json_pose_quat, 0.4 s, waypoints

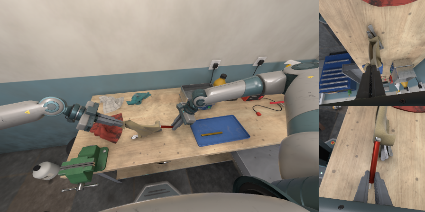R 467 -149 983, -2 41 -91, 100 6 0, 14. L 454 148 1109, 0 -76 -64, 100 1 0, 3. Base. Head -8 48. Camera 134 -10 1576, 66 -9 -75, -14 -99 0
{"right": {"position": [0.467, -0.149, 0.983], "rotation": [0.152, -0.670, -0.713, -0.144], "gripper": 0.014}, "left": {"position": [0.454, 0.148, 1.109], "rotation": [0.298, 0.638, 0.644, -0.298], "gripper": 0.003}, "base": [0.000, 0.000, 0.000], "head": [-0.140, 0.839]}

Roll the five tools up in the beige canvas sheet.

{"right": {"position": [0.467, -0.151, 0.982], "rotation": [0.153, -0.670, -0.713, -0.143], "gripper": 0.004}, "left": {"position": [0.455, 0.149, 1.110], "rotation": [0.302, 0.637, 0.643, -0.298], "gripper": 0.001}}
